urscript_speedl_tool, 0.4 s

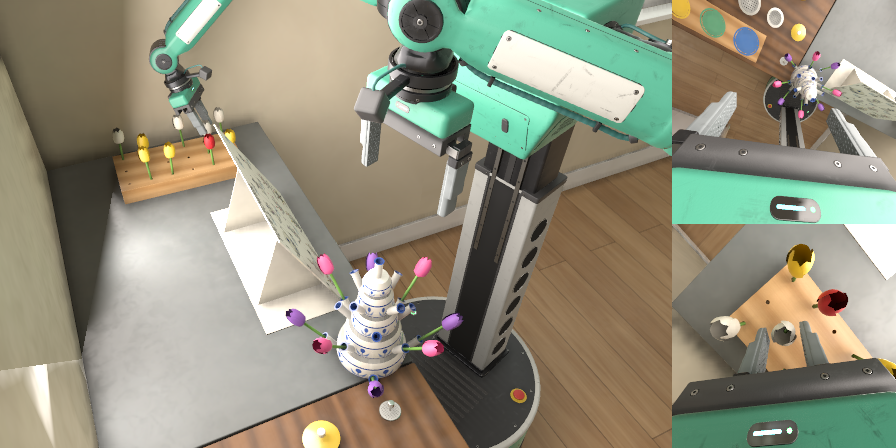R -335 931 1361, 37 92 -8, -13 -3 -99, 37. L 92 442 547, -1 100 0, -68 -1 73, 110. Base. Camera 1862, 1 69 73, 100 -2 0

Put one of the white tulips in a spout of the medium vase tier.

speedl(in_tool([0.002, 0.001, 0.047, 0.00, 0.02, 0.00]), a=5) # right
rq_move(183) # right
speedl(in_tool([0.000, 0.000, 0.000, 0.00, 0.00, 0.00]), a=5) # left
rq_move(0) # left
set_base([0.000, 0.000, 0.000])
